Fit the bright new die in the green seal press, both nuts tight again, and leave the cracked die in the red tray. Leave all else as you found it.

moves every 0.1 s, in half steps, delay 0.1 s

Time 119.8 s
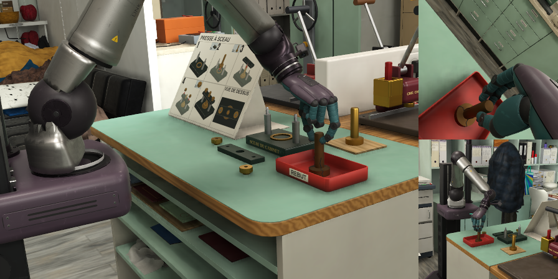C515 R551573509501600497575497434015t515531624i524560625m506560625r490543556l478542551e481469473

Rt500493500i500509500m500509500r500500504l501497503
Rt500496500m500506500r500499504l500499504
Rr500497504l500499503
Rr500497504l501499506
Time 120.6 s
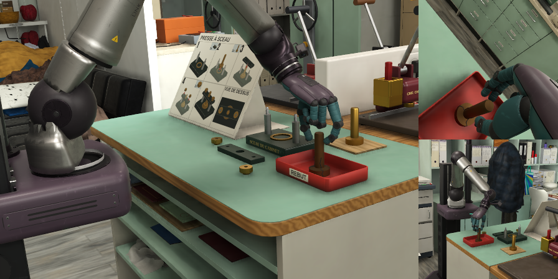C515 R551573509501600497575498434032t515524624i524570625m507570625r490540564l479539559e481469473

R516442526500498500500
R534450557500494500500e520512514
R555460587502490501500e546532529
R571472610502486501500e563550544
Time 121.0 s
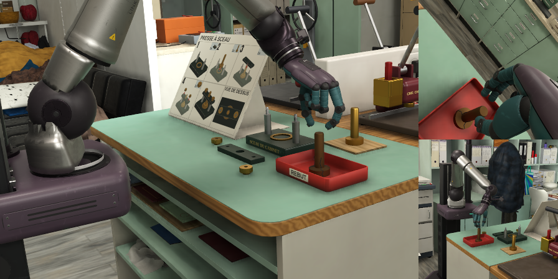C515 R553565512501600497576497435032t515524624i524570625m507570625r490540566l479539559e479468473

R577480625502484501500e571564559
R580488628502484501500
R581494631502484501500
R581500631502486501500
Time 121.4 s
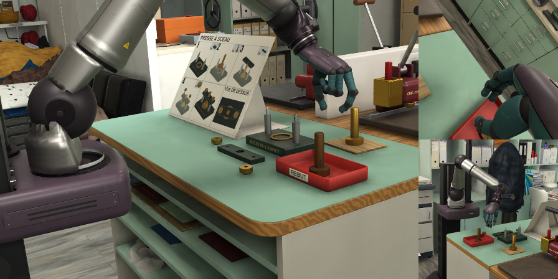C515 R565561530500600498581499441032t515524624i524570625m507570625r490540566l479539559e489476480

R581508631504486500500
R571514618503486499500
R559522594503488499500
R540522564
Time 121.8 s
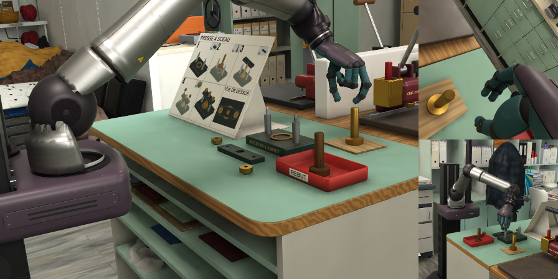C515 R577562550499600499585500447032t515524624i524570625m507570625r490540566l479539559e498490495

R523516534
hold
hold
hold
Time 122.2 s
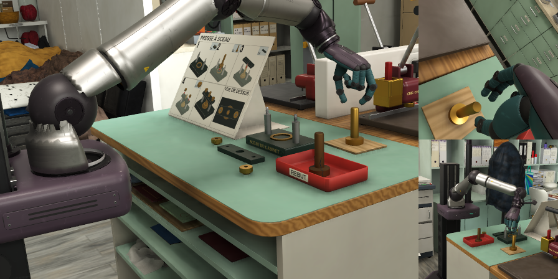C515 R583565558499600500586500450032t515524624i524570625m507570625r490540566l479539559e501499502

R499498497
hold
R501508498e508512497
R503526499
R504542500
R504546500
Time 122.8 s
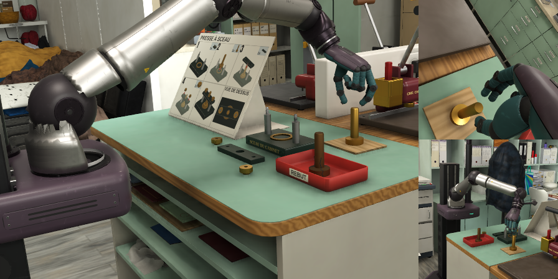C515 R583566558500600500587500450032t515524624i524570625m507570625r490540566l479539559e501500502

R500536500
R498520499
hold
hold
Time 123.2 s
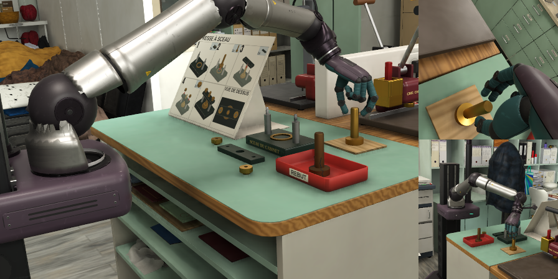C515 R584572559500600500587500450032t515524624i524570625m507570625r490540566l479539559e503502503

hold
R499500497
hold
Rt500504500i500497500m500496500
hold
R499498497i500497500m500496500
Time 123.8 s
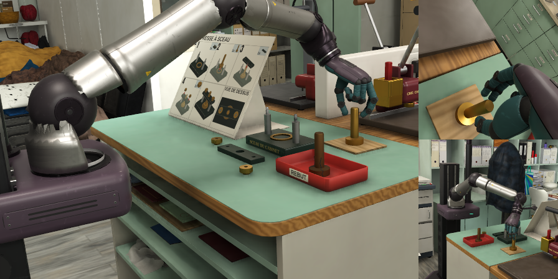C515 R584573559500600500587500450030t515524624i524570625m507570625r490540566l479539559e503503503

Rt500503500i500497500m500496500
Ri500497500m500496500
Rt500503500i500497500m500496500
Rt500503500i500497500m500496500
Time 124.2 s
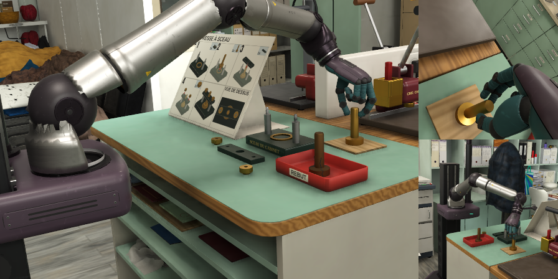C515 R584573559500600500587500450021t515529624i524565625m507564625r490540566l479539559e503503503

Ri500497500m500496500
Rt500503500i500497500m500496500
R499498497t499498500i500496500m500501500
hold
Ri500496500
Rt500504499i499500499m500497499
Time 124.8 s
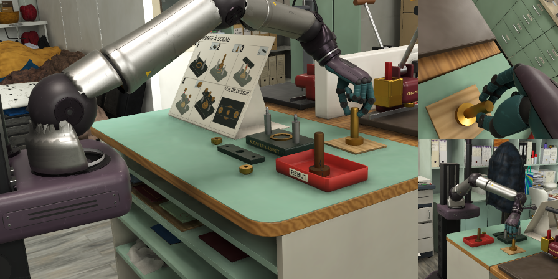C515 R584573559500600500587500450017t515529624i524560625m507562625r490540566l479539559e503503503

Rt501510498i499497499m499494498r500500498l500501498
Rt502515496i499495498m499492497r500500497l501500497
Rt501514496i499494498l501500497
Ri499494498r500500497l501500497
Rt501513496i499493498m500493497r500500497
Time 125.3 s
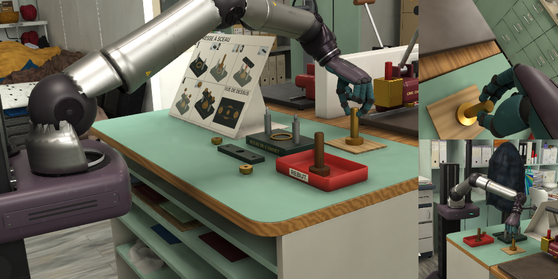C515 R584573559500600500587500450013t515532624i524559625m506560625r490540563l479539557e503503503

Rt501514496l500500498
Rr500500497l500500498
Rt501515495m500492497l500500498
Rr500501497l500501498
R499488497t501516495i498493497
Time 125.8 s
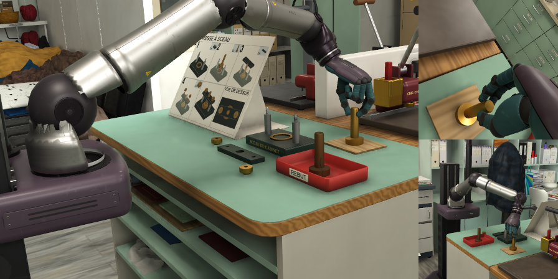C515 R584573559500600500587500450012t515532624i524559625m506560625r490540559l479539553e503503503

R497470496r500501498l500501499
R483454498503490499500i498492497m499491496r500501498l500501499
R459440502503476499500t502518494i498491497m499490496
R423438507501458498500t502519494r500501499l500501499
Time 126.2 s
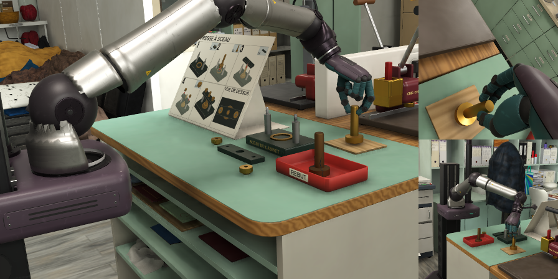C515 R583571559500600500587500450012t515533624i524559625m506560625r490541557l478541552e502501502

R390446511500438500500r499502499e457398423
R363460515500424500500t501519493m500490495e447396412
R348472514499416502500e445404408
R344486514500414500500e445418417
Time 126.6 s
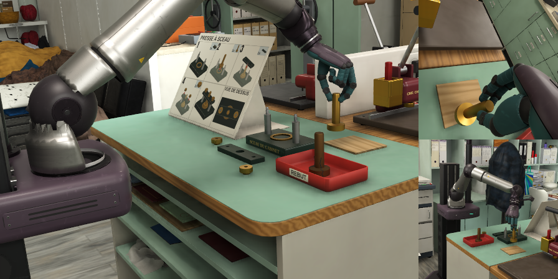C515 R570563561500600500597500476012t515533624i523559625m505560625r490543556l478542551e496486492

R351496514499418502500
R371508513499428502500
R402516510501444503500
R435518506502464501500
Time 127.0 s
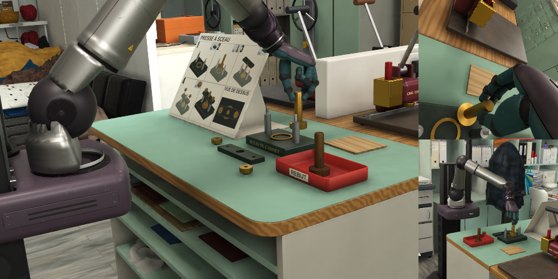C515 R547562563500600500598500519012t515533624i523559625m505560625r490543556l478542551e488475481

R463512502502480501500
Rt500518493i498490496
hold
hold
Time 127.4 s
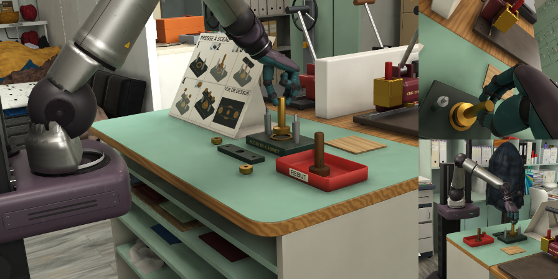C515 R539564564500600500594500534012t515533624i523559625m505560625r490543556l478542551e486473478

hold
R496498498499500497500
R496502500498500495500
R496504500499500493500
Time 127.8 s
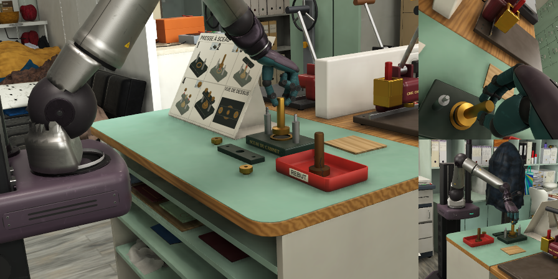C515 R539565564500600500594500535012t514533624i523559625m505559625r490543556l478542551e486473478

R496506498
R499506497
R499506497
R499506497
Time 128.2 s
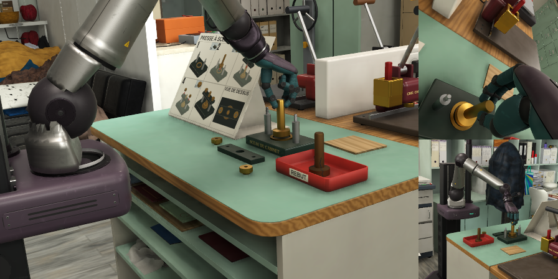C515 R539566565503600499594498534012t514533624i523559625m505559625r490543556l478542551e485472479

R499506497
R499504497
R499502497
R499500497
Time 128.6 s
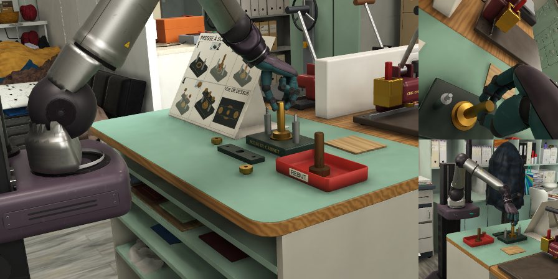C515 R539567565503600499594498535012t514533624i523559625m505559625r490543556l478542551e485473480

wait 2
R497500496t500514496i499493498m500492497
Rt500505499i500498499m500497499
Rt500499500i500501500m500501500
Rt500497500i500503500m500503500
Rt500495500i500505500m500505500
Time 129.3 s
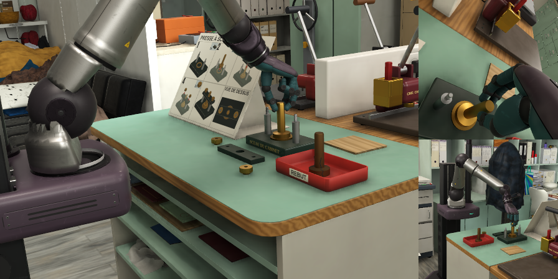C515 R539568565503600500594497534014t515532624i524560625m505561626r490543556l478542551e486473480

Rt500483500i500518500m500518499r500498504l500499504
R499498497t500485500i500518500m500519499r500499504l500499503
Ri500512500m501512500r500498507l501498506
Rr500500504l501499503
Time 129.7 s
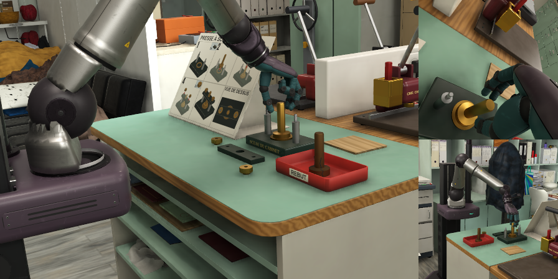C515 R539568564503600499594498535042t514519624i524575625m506576625r490542559l478541554e486473480

Rr500500503l500500503
Rm500499500r500500502l500500502
R498496499r500500502l501499502
R498490499l501499502
R498472499r500500501
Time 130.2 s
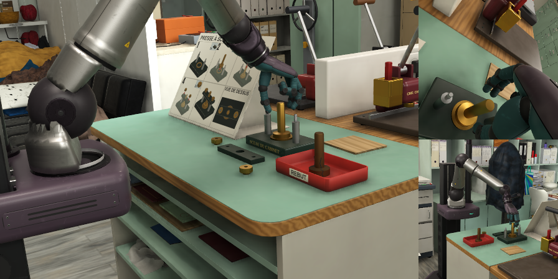C515 R539568564503600499594498534050t514515624i524579625m506579625r490541564l478539558e486473480

R497454496r500499501e490490484
R490442493500498500500
R476444486499496502500r500499501
R448464474499490502500
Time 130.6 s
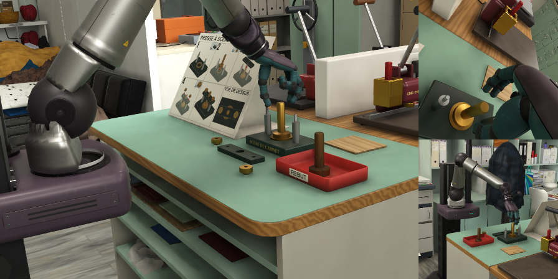C515 R538563564503600500594498534050t514515624i524579625m506579625r490540565l479539559e484471478

R421492461501486503500
R402524454501482503500e446466465
R397552452501480503500e452472474
R405578453500482504500e471484490
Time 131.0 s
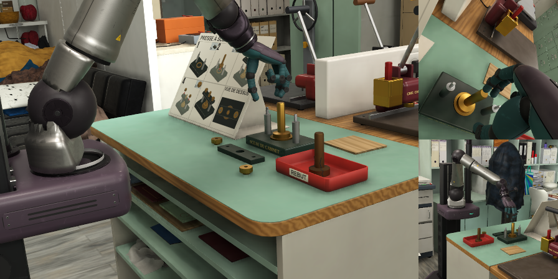C515 R529560560502600500592498540050t514515624i524579625m506579625r490540566l479539559e477466473

R416596459500484504500e490494506
R434604467500488504500e514508522
R452604476e534520530
R469586485
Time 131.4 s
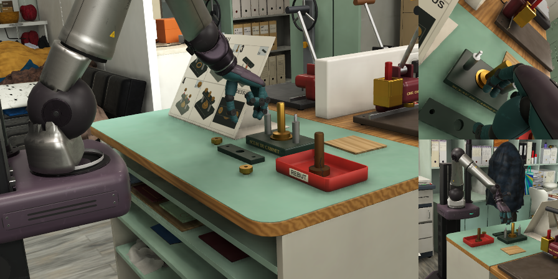C515 R516573554501600500588500548050t514515624i524579625m506579625r490540566l479539559e474464473

R482566491
R491538496500498500500
hold
hold
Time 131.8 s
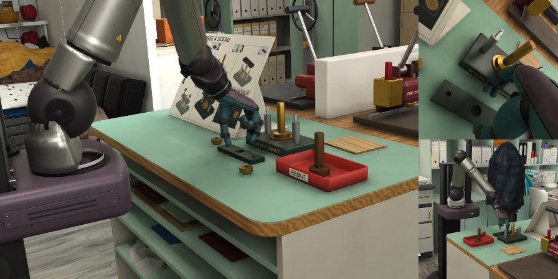C515 R512584552500600500587501550050t514515624i524579625m506579625r490540566l479539559e479468477

hold
hold
R501514498
R501528498503502499500
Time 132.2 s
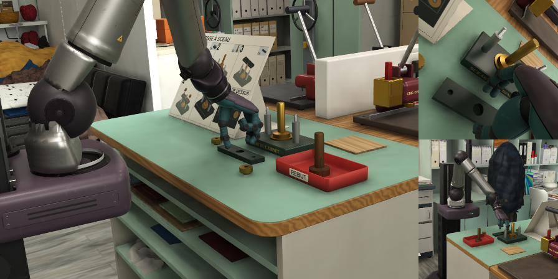C515 R512585552500600500587500550050t514515624i524579625m506579625r490540566l479539559e480468477

R501536498
R501534498
R499522497
hold
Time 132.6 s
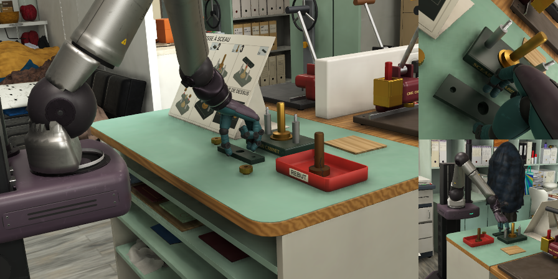C515 R512590553500600501587500549050t514515624i524579625m506579625r490540566l479539559e483471479

hold
hold
hold
Rt501505500i500495500m500495500
hold
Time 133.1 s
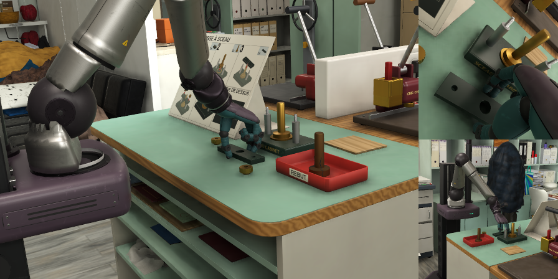C515 R512591552500600501587500549049t514515624i524579625m506579625r490540566l479539559e485472479

Ri500495500m500495500
Rt500504500i500496500m500495500
Ri500496500m500495500
Ri500496500m500498500
Rt500506500i500498500m500497499
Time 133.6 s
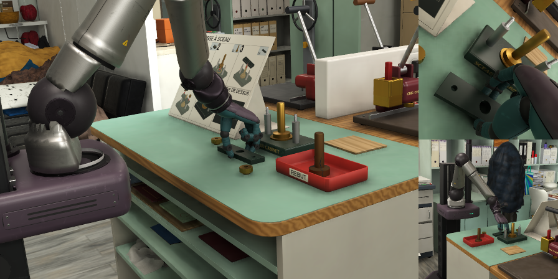C515 R512591552500600501587500549038t515520624i524572625m506572626r490540566l479539559e485472479

Rt502519496i499492498m500491497r500501498l500501498
Rt503531490i498485496m499485494r500500497l501500497
Rt503533489i498484496m499483494l501500497
Rt503534488i498482495m499481493r500500497l501501497
Rr500500497l501501497
hold
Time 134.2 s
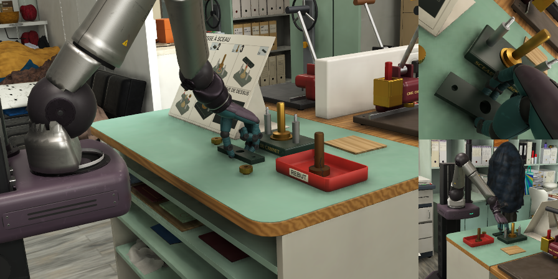C515 R512592552500600501587500550034t515522624i523571625m506571625r490540563l479539556e485472479

Rr500500497l500500498
hold
Rr500501497l500500498
R499494497
R501476498
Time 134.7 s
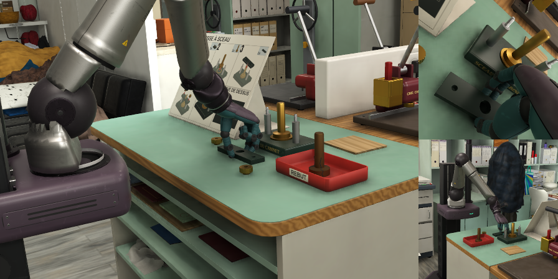C515 R512591552500600501587500550034t515522624i523571625m506571625r490540559l479540553e485472479

R503450499r500501499l500501499
R511414505
R520386510e432454462
R539370517m500482494r500501499l500501499e443464457
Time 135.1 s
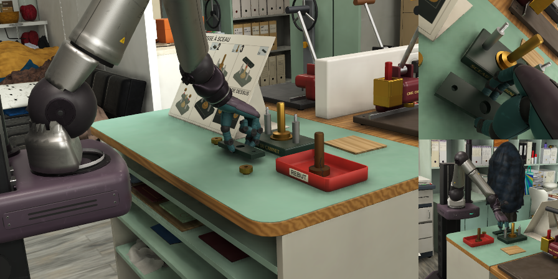C515 R513586552500600500587500549034t515522624i523571625m506571625r490541557l478541552e480469478

R557370524e467480457
R575380533e500500469
R590396540e528516480
R600422542e552532494
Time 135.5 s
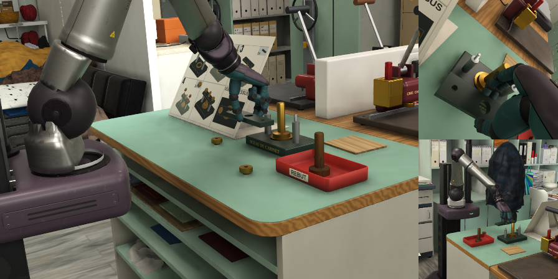C515 R520568556500600501587499549034t515522624i523571625m507571626r490542556l478542551e474464471

R601448543e564542507
R583480534e559540516
R557504524e547534518
R532512511
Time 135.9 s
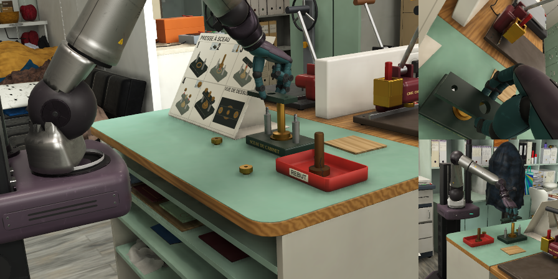C515 R535558563500600501587500549034t515522624i523571625m507571626r490542556l478542551e482470471

hold
hold
R501498498
hold
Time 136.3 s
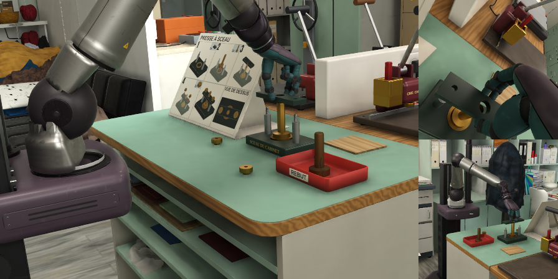C515 R539560564500600501587500549034t515522624i523571625m507571626r490542556l478542551e485472473

hold
hold
R497498496
R497502496
R497506496
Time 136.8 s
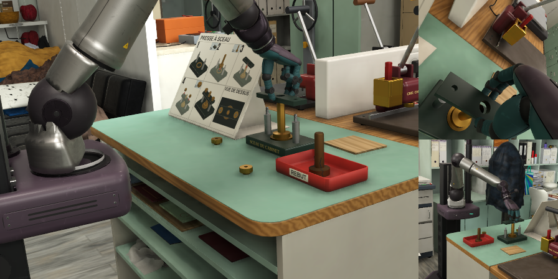C515 R539561564500600501587500549034t515522624i523571625m507571626r490542556l478542551e485472473

R497508496
R499512497
R499516497
R498522499
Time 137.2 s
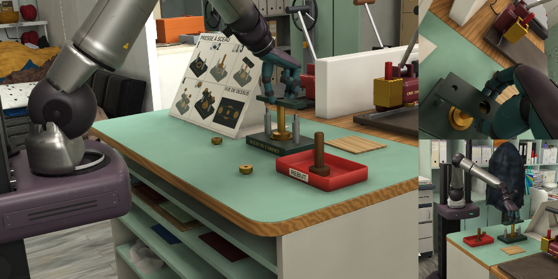C515 R539563564500600501587500549034t515522624i523571625m507571626r490542556l478542551e486472473

R496526498
R496526498
R497526496
R499524497
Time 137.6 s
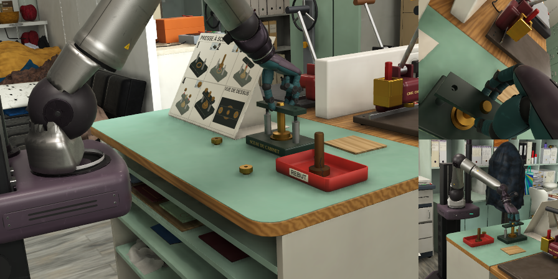C515 R539567564500600501587500549034t515522624i523571625m507571626r490542556l478542551e487473475

R499520497
R499516497
R498510499
R499506497
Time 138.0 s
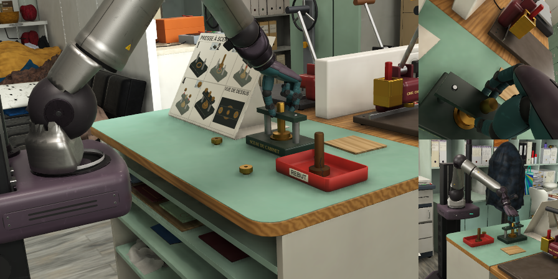C515 R539571564500600501587500549034t515522624i523571625m507571626r490542556l478542551e488474476

R499504497
hold
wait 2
R499500497t502518496i499491498m499490497
Rt501500500i500499500m500499500
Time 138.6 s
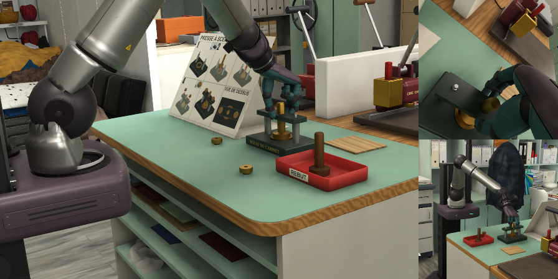C515 R539572564500600501587500549034t515522624i523571625m507571626r490542556l478542551e488475477

Rt500498500i500502500m500502500
Rt500496500i500504500m500504500
Rt500494500i500507500m500506500r500499502l500499501
Ri500507500r500497503l501497503
Rt500498500i500502500r500499506l501498505
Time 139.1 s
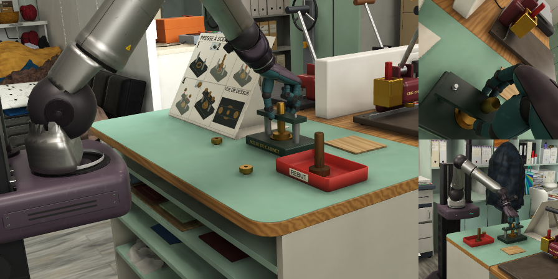C515 R539572564500600501587500549043t515518624i523576625m507575626r490542556l478542551e488475477

Ri500499500m500500499r500499504
R499496497t500501500r500500503l500500502
R499494497t500501500r500500502l500500503
R499480497r500500502
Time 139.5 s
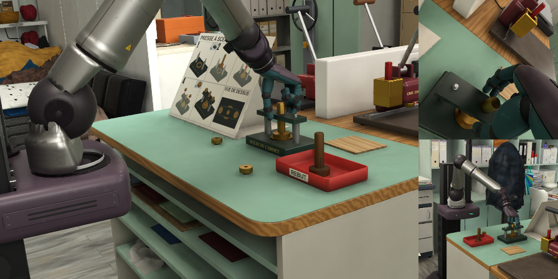C515 R539572564500600501587500549047t515515624i523578625m507578625r490540562l479539556e488475477

R498460499r500500502l500500503e494492486
R498440499r500500502e488488479
R496428498r500500502e485486477
R485434504500488500500e486486475
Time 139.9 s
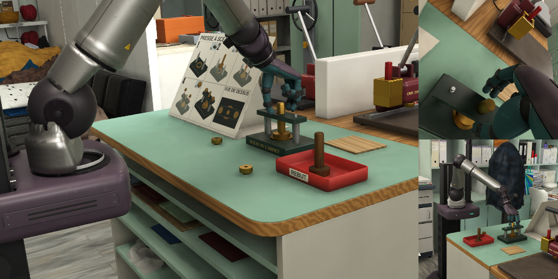C515 R539568564500600501587500549047t515516624i523578625m507577625r490540564l478539559e487474475

R463452513500470500500e494494471
R433476527500446500500e510506467
R405498538500424500500e530524461
R386520546500408500500e554546462
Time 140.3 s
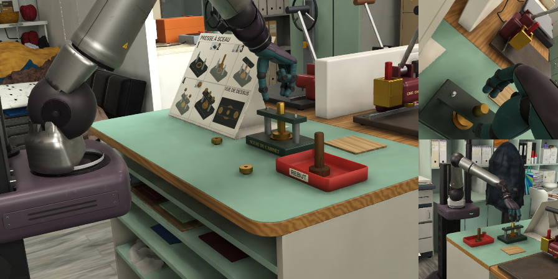C515 R535560566500600501581500559047t515516624i523578625m507577625r490540566l478539559e485472471

R374534552500400500500e576572468
R371552555500396500500e594596481
R371568555502396501500e603620499
R380584548502404501500e599628515
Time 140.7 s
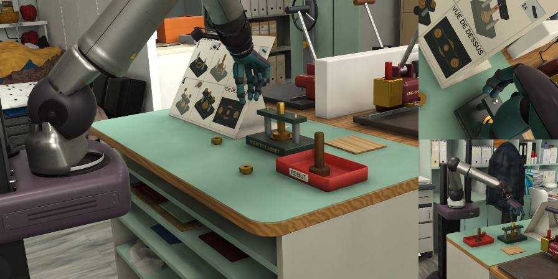C515 R517564574500600499543500590047t515516624i523578625m507577625r490540566l478539559e495480466

R399596542502418501500e586626529
R425594530502440501500e564604534
R454580517502462501500e542576527
R474558507e524548519
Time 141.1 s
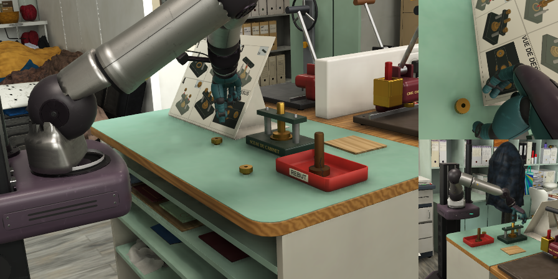C515 R501578581500600500498500600047t515516624i523578625m507577625r490540566l478539559e508498469

hold
hold
hold
hold
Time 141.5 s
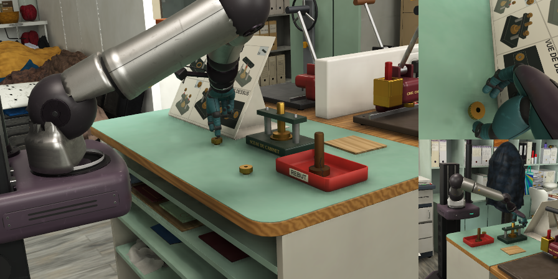C515 R498585582500600500489500599047t515516624i523578625m507577625r490540566l478539559e511504472

hold
R499514497
R499528497
R499536497
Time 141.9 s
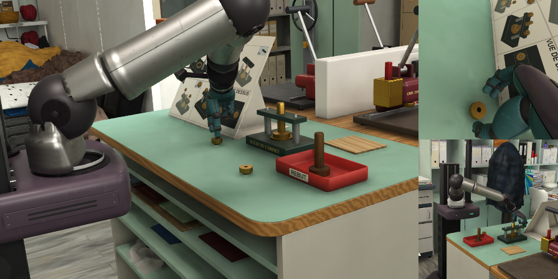C515 R498586582500600500489500599047t515516624i523578625m507577625r490540566l478539559e511504472

R499532497
R500522496
R499512497
hold
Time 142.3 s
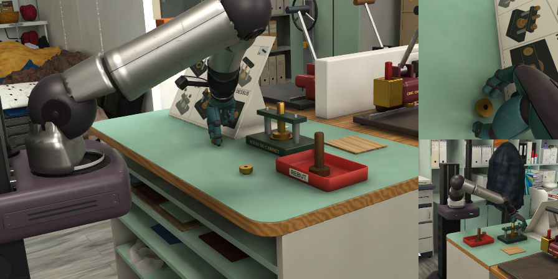C515 R498591582500600500489500599047t515516624i523578625m507577625r490540566l478539559e512506473

hold
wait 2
Rt500505500i500495500m500496500
hold
Rt500505500i500495500m500496500
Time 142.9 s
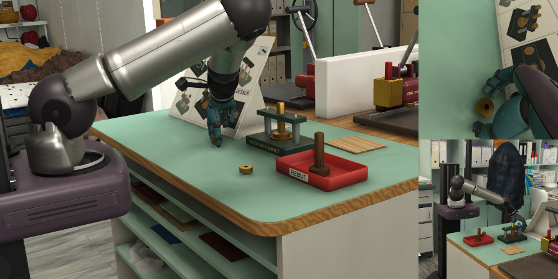C515 R498591582500600500489500599045t515517624i523577625m507577625r490540566l478539559e512506473

Rt500504500i500495500m500496500
Rt500504500i500495500m500496500
Rt500504500i500495500m500496500
Rt500504500i500495500m500496500
